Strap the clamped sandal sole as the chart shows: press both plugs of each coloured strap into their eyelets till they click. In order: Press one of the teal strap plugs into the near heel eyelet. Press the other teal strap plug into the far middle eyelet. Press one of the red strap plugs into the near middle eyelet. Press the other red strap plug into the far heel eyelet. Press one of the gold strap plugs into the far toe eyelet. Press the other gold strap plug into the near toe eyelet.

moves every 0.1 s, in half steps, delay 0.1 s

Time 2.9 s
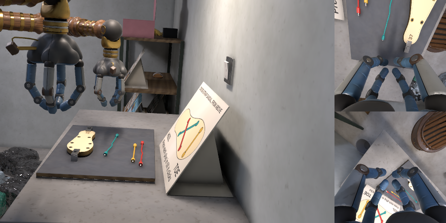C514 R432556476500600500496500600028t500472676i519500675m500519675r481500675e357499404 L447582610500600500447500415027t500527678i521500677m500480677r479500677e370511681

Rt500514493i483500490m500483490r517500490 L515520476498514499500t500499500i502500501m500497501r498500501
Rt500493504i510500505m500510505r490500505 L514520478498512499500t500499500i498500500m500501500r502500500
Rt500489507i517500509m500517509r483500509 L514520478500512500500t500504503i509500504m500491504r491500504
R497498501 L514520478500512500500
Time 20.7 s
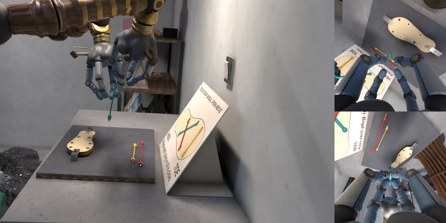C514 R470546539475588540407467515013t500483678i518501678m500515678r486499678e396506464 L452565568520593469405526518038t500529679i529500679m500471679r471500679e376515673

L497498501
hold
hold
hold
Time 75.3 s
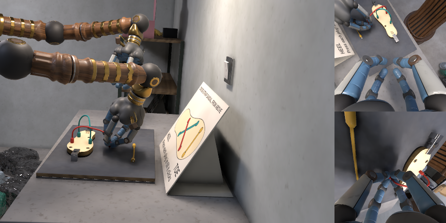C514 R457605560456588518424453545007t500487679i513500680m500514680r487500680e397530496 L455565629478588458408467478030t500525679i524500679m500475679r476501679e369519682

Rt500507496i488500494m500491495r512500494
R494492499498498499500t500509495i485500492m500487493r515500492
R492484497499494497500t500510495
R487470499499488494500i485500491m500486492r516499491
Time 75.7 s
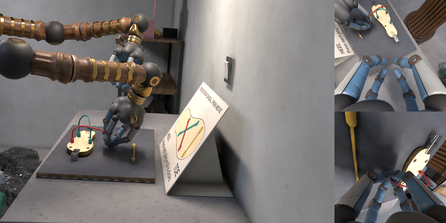C514 R457604560457588517423454544006t500488679i513500680m500513679r487501680e397530496 L455565629478588458408467478030t500525679i524500679m500475679r476501679e369519682

R481458500497482493500
R475450503495478492500
R471446505494474491500
R466450509493470489500e506468501
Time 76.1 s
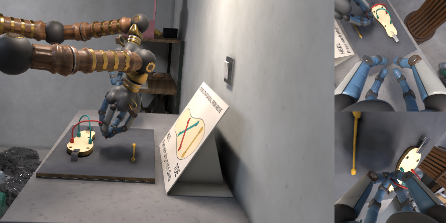C514 R453595560460591508415460533006t500488679i513500680m500513679r487501680e397526491 L455565629478588458408467478030t500525679i524500679m500475679r476501679e369519682

R463456517493468489500e505466508
R460470527493466489500e505472519
R457482535491462488500e503482530
R456494536491462488500e502490534
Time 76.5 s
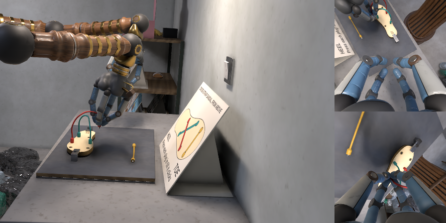C514 R445588565469595493405470512006t500488679i513500680m500513679r487501680e398519489 L455565629478588458408467478030t500525679i524500679m500475679r476501679e369519682

R456502536491464488500
R460516530493468489500
R467526519496474491500
R476530509497482493500
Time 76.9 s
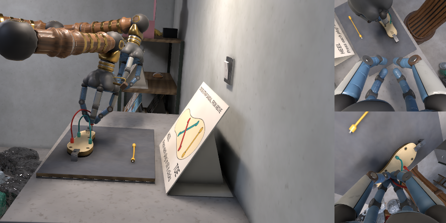C514 R437590572482596481403479488006t500488679i513500680m500513679r487501680e399517494 L455565629478588458408467478030t500525679i524500679m500475679r476501679e370519681

R483526504498488496500
R490518501
R496508500
R497502498
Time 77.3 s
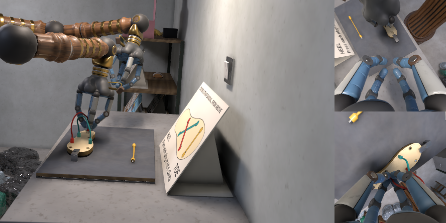C514 R435595573486597478404481481006t500488679i513500680m500513679r487501680e398520495 L455565629478588458408467478030t500525679i524500679m500475679r476501679e370519681

hold
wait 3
R499498497
R501498498
hold
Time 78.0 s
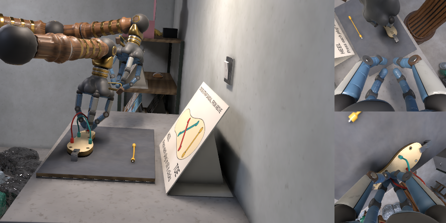C514 R435595573486597478404481481006t500488679i513500680m500513679r487501680e398520495 L455565629478588458408467478030t500525679i524500679m500475679r476501679e370519681

hold
hold
R499506502492500502500
R500514507483500504500
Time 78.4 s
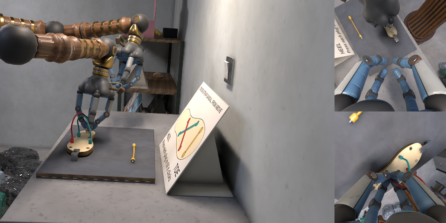C514 R435595573485596477404481481006t500488679i513500680m500513679r487501680e398520495 L455565629478588458408467478030t500525679i524500679m500475679r476501679e370519681

R501518510481500505500
R499516506485500502500
R497512501e496502533
R499508494e499502513
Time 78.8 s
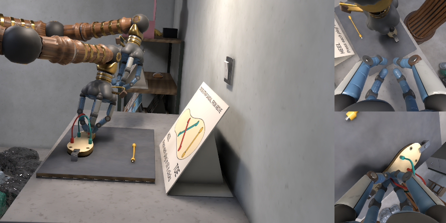C514 R435599575482592466404476484006t500488679i513500680m500513679r487501680e397521507 L455565629478588458408467478030t500525679i524500679m500475679r476501679e370519681

R497504493e498502503
R496504495504500498500
R499504494514500492500
R497506493525500487500
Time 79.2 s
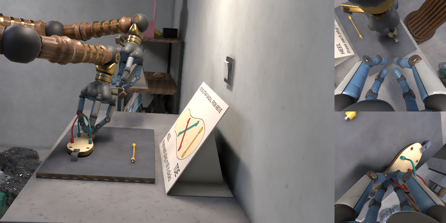C514 R435600575484593468404478483006t500488679i513500680m500513679r488501680e397521507 L455565629478588458408467478030t500525679i524500679m500475679r476501679e370519681

R495506492527500486500
R497506493525500490500
R498510499516500493500
R499514502
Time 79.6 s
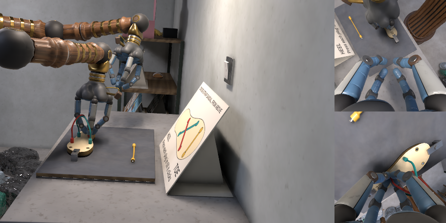C514 R435601574492599485403489480006t500488679i513500680m501513679r488501680e398523491 L455564628478588459408467478030t500525679i524500679m500475679r476501679e370519681

R501516503
R501518503
R501516503t500507496i487500494m499489494r512499493
R501510503t500506497i489500495m499491496r510499495
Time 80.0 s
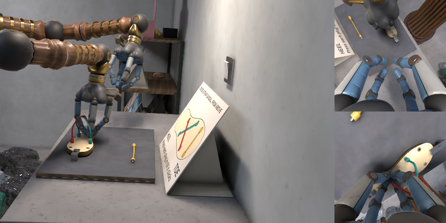C514 R436602574492599485403489480006t500489679i513500680m501514679r488501680e398524490 L455565629478588458408467478030t500525679i524500679m500475679r476501679e370519681

R500512500
R496512495
R493512493
R492512490
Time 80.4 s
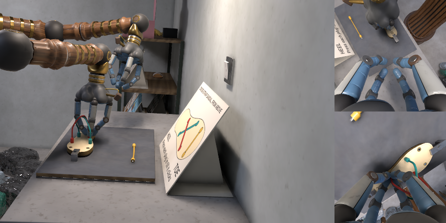C514 R435602574493599485403490480006t500488679i513500680m501514679r487501680e398524490 L455565629478588458408467478030t500525679i524500679m500475679r476501679e370519681

R494514494
R498514499t500507496i488500494m500490495r512500493
Rt500508495i487500493m500489494r514500492e500502507
Rt500506496i489500494m500491495r511500494
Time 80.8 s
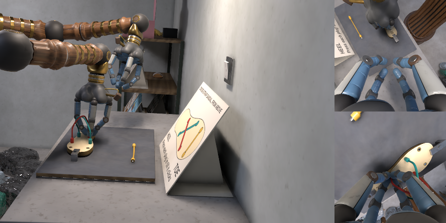C514 R435602574493599486403490480006t500488679i513500680m501513679r488500680e398524489 L455565629478588458408467478030t500525679i524500679m500475679r476501679e370519681

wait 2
R498510496t500506497i489500495 Lt500499500i499500500m500501500r501499500
R498508496t500502498i495500497m499496497r505499496
R497504498t500493500i504500499m499505499r495499498
R497498498t500487501i511500499m500511500r489500499
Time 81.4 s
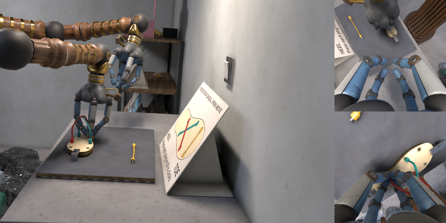C514 R435602574493599486403490480007t500487679i513500679m500514679r487500680e398523489 L455565629478588458408467478028t500524679i524500679m500476679r476500679e370520681

R498494499t500488501i512500500m500512501r488500500
R498490499t500493500m500512502
R496486500t500499499m500510502r496500500
R496482500m500508502
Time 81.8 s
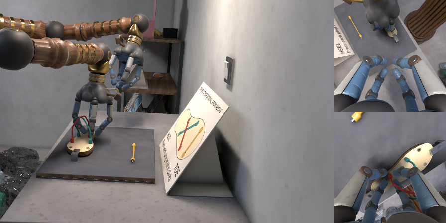C514 R436601574493599486403490480029t500475679i524500679m500523678r475500679e398523489 L455565629478588458408467478028t500524679i524500679m500476679r476500679e370520681

R497476501
R499466502i499500500
R499454502
R498442499m499501501 L498500496
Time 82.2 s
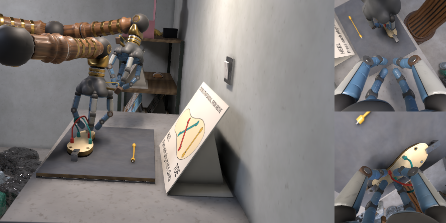C514 R436595575493599486403490480034t500475679i525500679m500529679r475500679e398521489 L455565629478588458408467478028t500524679i524500679m500476679r476500679e370519681

R496430488500504500500m500497500e504464498 L501504484503498499500
R491424476501508498500t500496500i504500500m500499499r497500500e503460480 L506512468506494499500
R487426457504512498500m500500499r496500500e497470451 L514524443514486497500
R481432439507516497500e494476430 L522534422519480495500
